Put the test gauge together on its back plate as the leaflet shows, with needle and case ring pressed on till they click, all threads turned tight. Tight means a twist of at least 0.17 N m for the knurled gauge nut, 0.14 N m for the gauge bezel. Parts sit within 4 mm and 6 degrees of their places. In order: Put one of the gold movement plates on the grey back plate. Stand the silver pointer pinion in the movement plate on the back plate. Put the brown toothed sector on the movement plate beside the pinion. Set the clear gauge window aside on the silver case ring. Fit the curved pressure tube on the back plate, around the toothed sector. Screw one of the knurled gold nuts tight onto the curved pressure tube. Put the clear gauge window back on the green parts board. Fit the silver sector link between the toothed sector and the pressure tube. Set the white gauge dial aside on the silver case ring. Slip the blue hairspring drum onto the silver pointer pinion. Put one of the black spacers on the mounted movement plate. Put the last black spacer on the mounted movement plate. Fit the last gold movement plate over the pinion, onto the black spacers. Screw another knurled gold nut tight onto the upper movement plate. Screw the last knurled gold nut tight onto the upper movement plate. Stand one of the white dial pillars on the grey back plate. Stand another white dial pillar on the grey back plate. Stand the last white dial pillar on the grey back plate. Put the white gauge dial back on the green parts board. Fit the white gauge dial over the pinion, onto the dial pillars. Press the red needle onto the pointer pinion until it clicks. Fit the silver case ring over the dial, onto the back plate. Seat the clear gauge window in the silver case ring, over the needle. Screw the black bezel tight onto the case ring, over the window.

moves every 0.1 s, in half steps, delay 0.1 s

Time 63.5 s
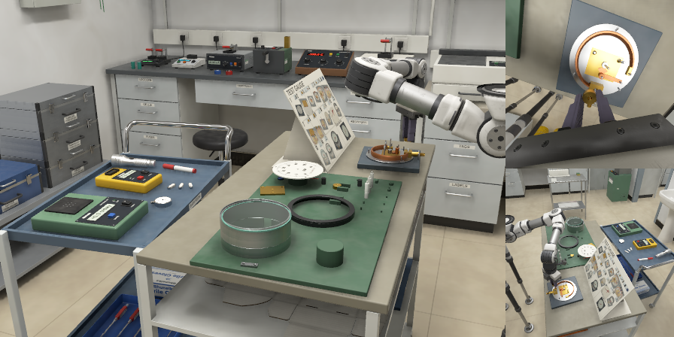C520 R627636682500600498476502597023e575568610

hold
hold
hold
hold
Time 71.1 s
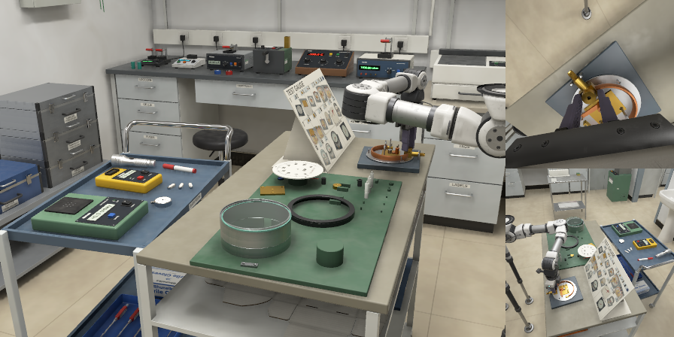C520 R628644684499600500438499421029e573585613

R500500500500390500500
R500500500502390501500
R500500500502392501500
R500500500500392500500
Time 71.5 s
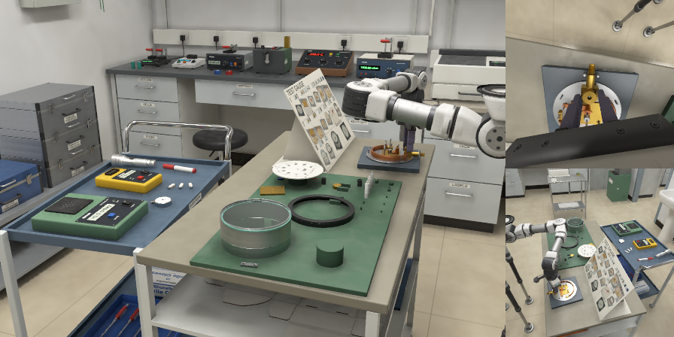C520 R628644684499600500512500401029e573583613

R500500500500390500500e500496500
R500500500502390501500
R500500500502390501500
R500500500502390501500
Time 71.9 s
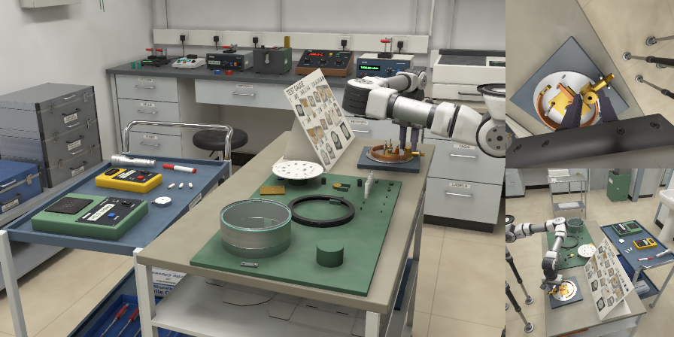C520 R628644684500600499572500431029e573581613

R500500500500390500500
R500500500500390500500
R500498500502390501500
R500500500502392501500
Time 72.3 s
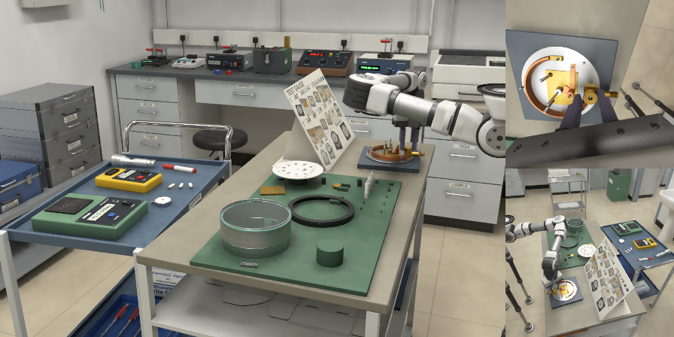C520 R628644684499600499599501512029e574578613

R500500500500392500500
R500500500500390500500
R502500501502390501500e504486500
R500500500502390501500
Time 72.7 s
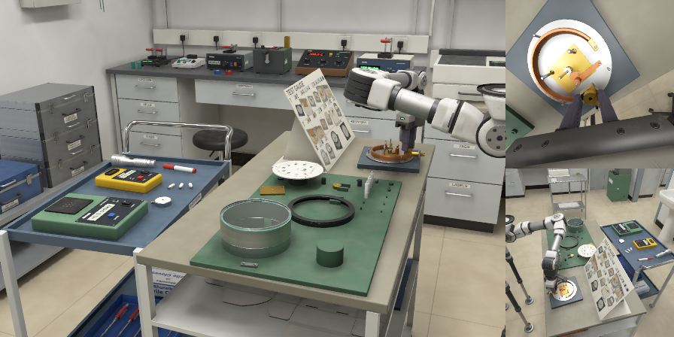C520 R628644684500600499562501579029e574574612

R500500500500390500500
R500500500500390500500
R500500500500402500500
R500500500500438500500
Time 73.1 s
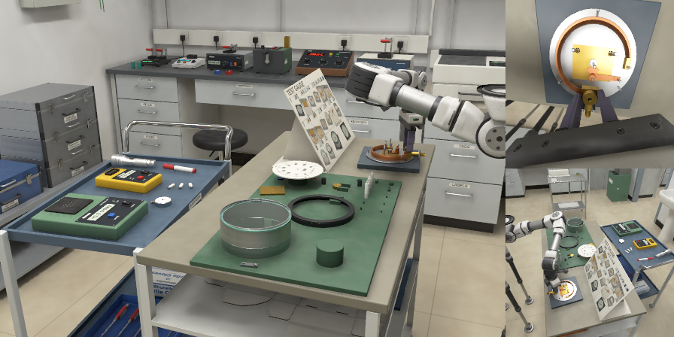C520 R628644684499600499488501599029e576570612

R500500500
hold
R500500500500500500471
hold
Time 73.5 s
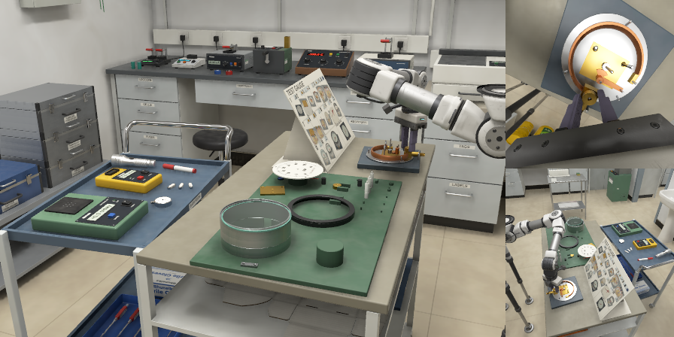C520 R628644684500600499461501592029e576568612

hold
hold
hold
hold
R500500500500512500500
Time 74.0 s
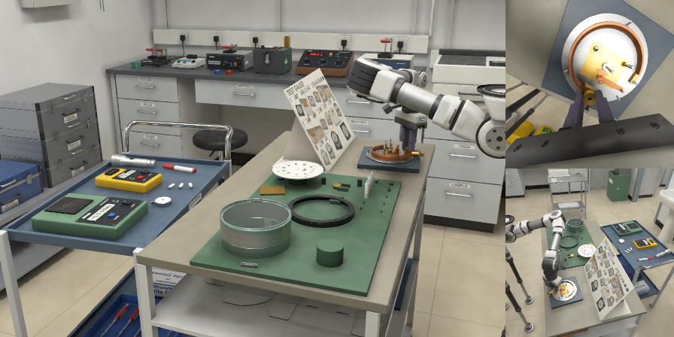C520 R628644684500600499461501592022e576568612

R500500500500552500500
R500500500500592500500
R500500500500612500500
R500500500500616500500
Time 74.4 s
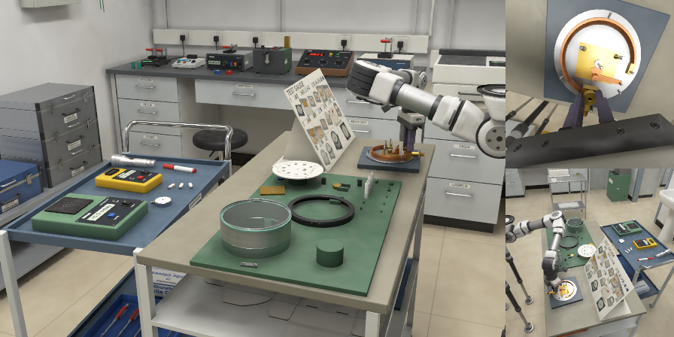C520 R628644684499600499494501600022e576570612

R500500500498616499500
R500500500498616499500
R500500500498616499500
R498500499498618499500
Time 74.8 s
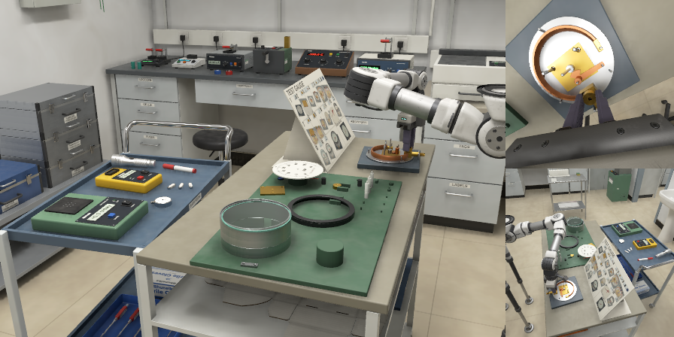C520 R628644684499600500570501572022e574574612

R498500499498618499500
R498500499500616500500
R498500499500616500500
R498500499498616499500
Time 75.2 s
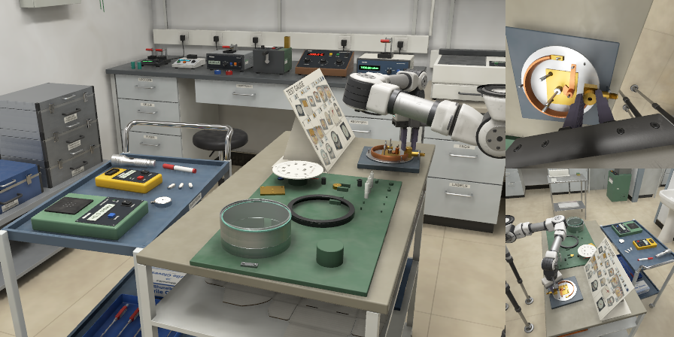C520 R628644684500600500600500496022e574578612

R496500498498616499500
R496500498498616499500
R496500498500616500500
R496500498500616500500
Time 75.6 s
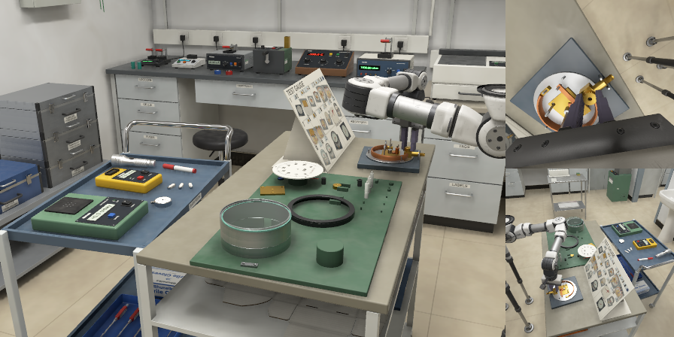C520 R628644684500600500564500423022e573581613

R496500498499616502500
R496500500499616502500e500518504
R496500500499616502500
R496500500497616501500
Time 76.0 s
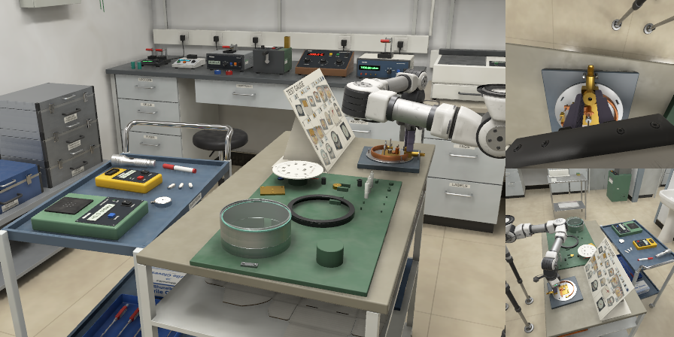C520 R629644684500600500487500401022e573584613

R496500500497616501500
R496500500500616500500
R496500500500618500500
R496500500500618500500
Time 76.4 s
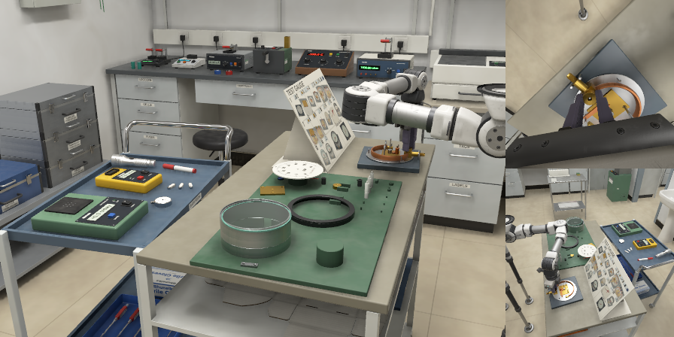C520 R628644683500600500418500443022e572587613

R497500501500616500500
R497500501499604502500
R497500501499566502500
hold
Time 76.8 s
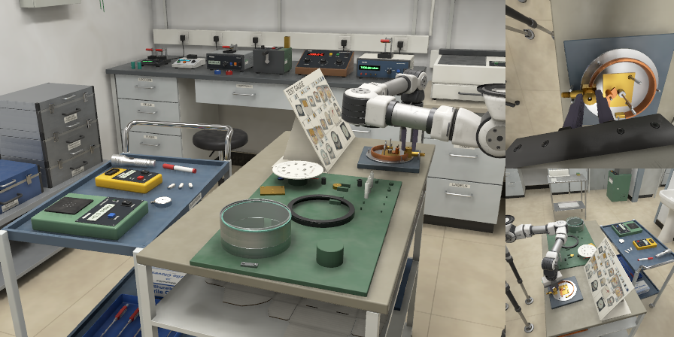C520 R628644683500600500402500520022e572588613

hold
R497500501500500500510
R497500501500500500507
hold
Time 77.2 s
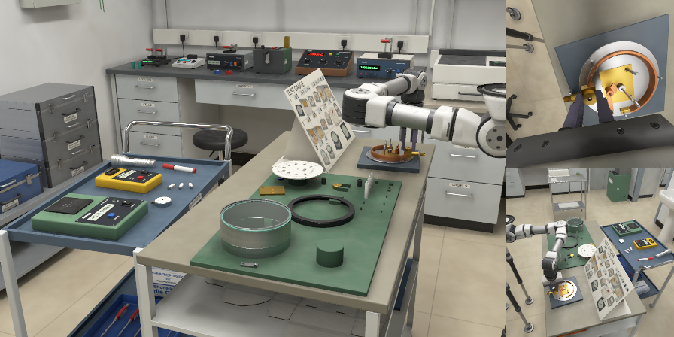C520 R628644683500600499405500532022e572588613

hold
R500502500500498500500
R500500500500472500500
R500500500500430500500
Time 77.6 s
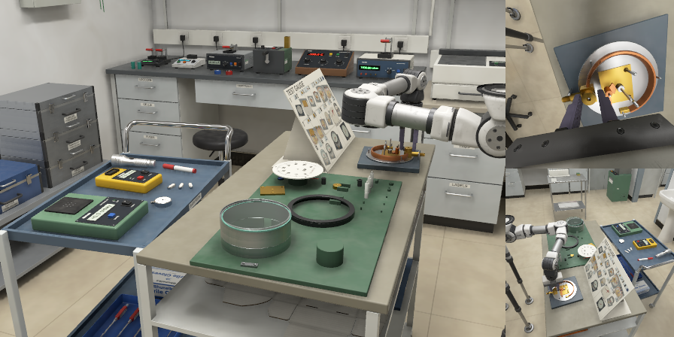C520 R628644684500600500405500532029e572588613

R500500500500400500500e500500500
R500500500500392500500
R500500500500390500500
R500500500502390501500
